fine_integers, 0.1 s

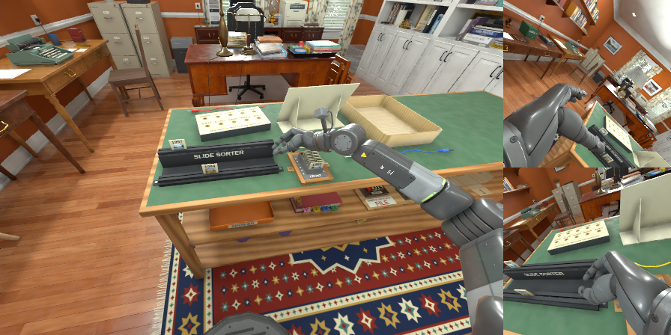R 589 -192 91, 8 79 -61, 99 -15 -5, 5, tips 15 32 125, 16 61 126, 7 44 73, -10 40 64, -22 39 59. L 325 370 336, 71 -67 -20, -69 -73 0, 96, tips 15 12 123, 21 -106 124, 4 -106 125, -13 -107 122, -28 -104 102. Base. Head -10 37. Camera 127 -15 483, 70 -14 -70, -18 -98 2
58855,-19173,9122,-18179,-15309,-8426,492,1503,3238,12468,1556,6095,12554,662,4364,7304,-1007,4014,6446,-2173,3928,5885,32481,36961,33605,19786,-7864,16074,9600,1501,1199,12308,2111,-10564,12424,399,-10618,12530,-1257,-10690,12154,-2815,-10436,10223,0,0,0,-1796,6535

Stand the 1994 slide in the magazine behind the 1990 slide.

58615,-13573,9067,-18179,-15287,-8436,525,1506,3224,12384,1548,6091,12550,660,4365,7374,-1008,4015,6587,-2152,3930,5887,32481,36960,33613,19781,-7861,16081,9600,1500,1194,12310,2111,-10563,12425,399,-10616,12531,-1257,-10691,12154,-2816,-10435,10224,0,-1,0,-1794,6536
